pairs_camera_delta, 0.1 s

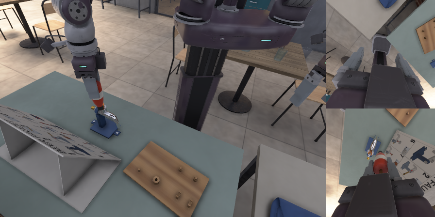R -207 -58 512, -7 71 70, 16 70 -70, 38. L 412 -25 461, -7 71 70, -99 5 -15, 94. Base. Camera 583, 7 -71 -70

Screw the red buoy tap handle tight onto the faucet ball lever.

R: position x=-2 y=-6 z=+5 grip=-38 | L: position x=+0 y=+0 z=+0 rotation rx=+0.0 ry=+0.0 rz=+0.0 | base forward=+0 left=+0 turn_left=+0.0
